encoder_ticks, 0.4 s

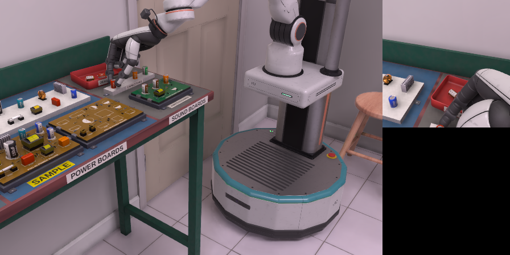R joints 2 28 86 -67 53 111, 810 -148 862, 50 2 -86, 7 -100 2, 3, tips 22 49 177, 23 83 179, 9 62 95, -14 59 85, -31 57 77. Torso joints 318. Camera 1552 881 1377, -64 -60 -48, -69 72 1
2072,2365,3022,1291,2655,3313,3,22,49,177,23,83,179,9,62,95,-14,59,85,-31,57,77,318

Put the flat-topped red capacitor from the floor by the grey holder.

2072,2365,3022,1291,2655,3313,10,22,43,177,22,90,178,9,62,97,-14,59,85,-31,57,78,318
